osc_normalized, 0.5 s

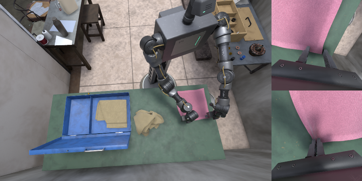R 574 -72 16, 0 0 -100, 22 98 0, 4. L 626 157 27, 0 0 -100, 23 97 0, 46. Base. Camera 594 -524 1333, -32 9 -94, 35 94 -3

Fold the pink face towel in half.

[0.000, 0.000, 0.000, 0.000, 0.000, 0.000, 0.95, -0.013, -0.081, -0.087, 0.000, 0.000, 0.000, 0.17, 0.000, 0.000, 0.000]
